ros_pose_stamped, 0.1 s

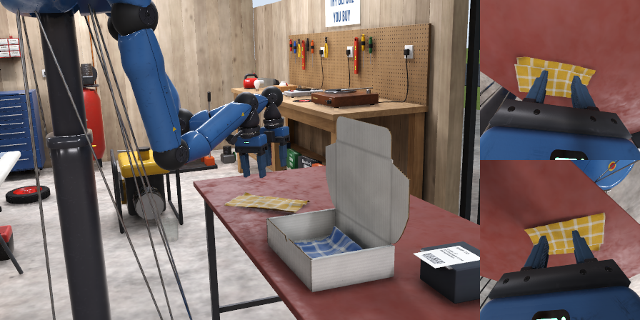R 425 -23 126, 8 0 -100, -70 72 -5, 47. L 535 82 127, 1 -4 -100, 69 -72 4, 47. Base. Camera -19 -1519 527, 25 94 -22, 96 -27 -5
right_pose: {position: {x: 0.4253, y: -0.0230, z: 0.1263}, orientation: {x: -0.376, y: 0.926, z: -0.014, w: 0.035}}
right_gripper: {position: 0.0472}
left_pose: {position: {x: 0.5348, y: 0.0819, z: 0.1274}, orientation: {x: 0.927, y: 0.374, z: -0.002, w: 0.023}}
left_gripper: {position: 0.0466}
base: {forward: 0.0000, left: 0.0000, turn_left: 0.000}

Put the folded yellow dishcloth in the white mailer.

right_pose: {position: {x: 0.4304, y: -0.0142, z: 0.0770}, orientation: {x: -0.376, y: 0.926, z: 0.003, w: 0.036}}
left_pose: {position: {x: 0.5252, y: 0.0765, z: 0.0781}, orientation: {x: 0.926, y: 0.374, z: -0.037, w: 0.025}}
base: {forward: -0.0001, left: 0.0000, turn_left: 0.000}
